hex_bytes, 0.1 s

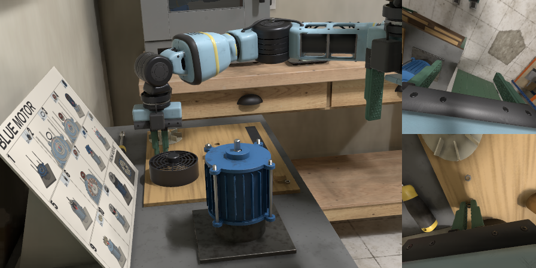R -122 457 1055, 0 100 0, 100 0 4, 9. L 248 228 579, 0 100 0, 29 0 -96, 110. Base. Camera 479, -2 36 93, 100 6 0

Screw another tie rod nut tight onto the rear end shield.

7E880E7598007FF7E3F09800800800800800800000800800800
